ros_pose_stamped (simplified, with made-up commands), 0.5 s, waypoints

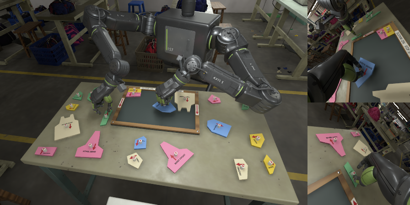R 547 -140 48, 2 -2 -100, 83 -56 3, 14, tips 15 26 125, 15 68 126, 7 43 73, -10 41 66, -22 39 60. L 377 80 68, 1 -1 -100, -70 71 -1, 2, tips 15 -34 124, 16 -56 126, 6 -45 64, -10 -42 58, -22 -41 53. Base. Camera 867 366 608, -60 -42 -69, -55 84 -3
right_pose: {position: {x: 0.5469, y: -0.1403, z: 0.0484}, orientation: {x: 0.884, y: 0.467, z: 0.007, w: 0.013}}
right_gripper: {position: 0.0141}
right_thumb: {thumb_x: 0.0150, thumb_y: 0.0262, thumb_z: 0.1247}
right_index: {index_x: 0.0150, index_y: 0.0678, index_z: 0.1256}
right_middle: {middle_x: 0.0065, middle_y: 0.0428, middle_z: 0.0734}
right_ring: {ring_x: -0.0097, ring_y: 0.0405, ring_z: 0.0660}
right_little: {little_x: -0.0216, little_y: 0.0392, little_z: 0.0595}
left_pose: {position: {x: 0.3771, y: 0.0800, z: 0.0684}, orientation: {x: -0.378, y: 0.926, z: -0.005, w: 0.003}}
left_gripper: {position: 0.0016}
left_thumb: {thumb_x: 0.0149, thumb_y: -0.0336, thumb_z: 0.1244}
left_index: {index_x: 0.0160, index_y: -0.0558, index_z: 0.1261}
left_middle: {middle_x: 0.0064, middle_y: -0.0446, middle_z: 0.0645}
left_ring: {ring_x: -0.0097, ring_y: -0.0418, ring_z: 0.0576}
left_little: {little_x: -0.0216, little_y: -0.0414, little_z: 0.0526}
base: {forward: 0.0000, left: 0.0000, turn_left: 0.000}

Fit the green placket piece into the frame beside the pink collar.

right_pose: {position: {x: 0.5465, y: -0.1400, z: 0.0486}, orientation: {x: 0.884, y: 0.466, z: 0.009, w: 0.013}}
right_gripper: {position: 0.0142}
right_thumb: {thumb_x: 0.0149, thumb_y: 0.0256, thumb_z: 0.1247}
right_index: {index_x: 0.0144, index_y: 0.0674, index_z: 0.1260}
right_middle: {middle_x: 0.0065, middle_y: 0.0437, middle_z: 0.0743}
right_ring: {ring_x: -0.0097, ring_y: 0.0402, ring_z: 0.0653}
right_little: {little_x: -0.0218, little_y: 0.0391, little_z: 0.0593}
left_pose: {position: {x: 0.3327, y: -0.0245, z: 0.0684}, orientation: {x: -0.035, y: 0.999, z: -0.009, w: -0.005}}
left_gripper: {position: 0.0000}
left_thumb: {thumb_x: 0.0157, thumb_y: -0.0418, thumb_z: 0.1223}
left_index: {index_x: 0.0170, index_y: -0.0479, index_z: 0.1237}
left_middle: {middle_x: 0.0064, middle_y: -0.0445, middle_z: 0.0643}
left_ring: {ring_x: -0.0099, ring_y: -0.0413, ring_z: 0.0578}
left_little: {little_x: -0.0213, little_y: -0.0414, little_z: 0.0525}
base: {forward: -0.0001, left: -0.0001, turn_left: 0.000}
